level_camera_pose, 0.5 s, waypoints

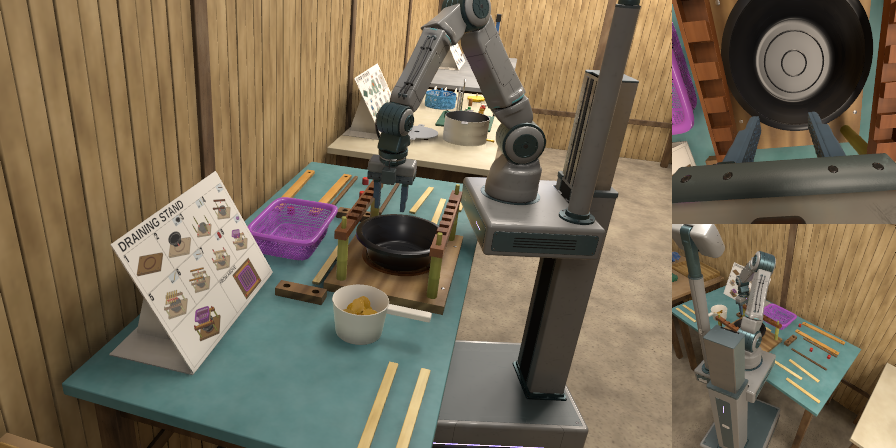R 159 569 1322, 4 100 9, 95 -1 -31, 54. Base. Camera 771, 2 43 90, 100 -4 0
R540642580504600509595499469054 B500500500

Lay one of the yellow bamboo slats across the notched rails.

R498647576501600501595500469054
